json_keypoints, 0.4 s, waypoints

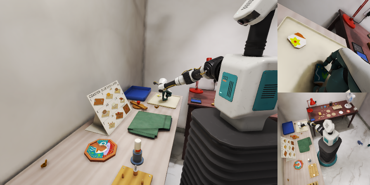R 58 -838 18, 0 0 -100, -74 -68 0, 37, tips 15 11 124, 15 83 125, 6 44 74, -10 40 66, -22 39 60. Base. Camera 524 539 588, -13 -93 -34, -99 12 4
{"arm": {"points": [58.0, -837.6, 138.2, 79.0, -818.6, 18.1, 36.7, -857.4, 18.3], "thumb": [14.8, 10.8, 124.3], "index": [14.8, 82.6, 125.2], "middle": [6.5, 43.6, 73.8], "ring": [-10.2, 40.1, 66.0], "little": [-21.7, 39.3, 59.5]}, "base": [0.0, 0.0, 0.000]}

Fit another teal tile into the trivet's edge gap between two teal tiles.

{"arm": {"points": [58.0, -838.1, 138.0, 74.9, -822.8, 18.0, 41.1, -853.8, 18.0], "thumb": [14.7, 18.5, 124.3], "index": [14.8, 74.1, 125.2], "middle": [6.5, 43.5, 73.1], "ring": [-10.3, 40.0, 66.1], "little": [-21.3, 38.9, 59.1]}}
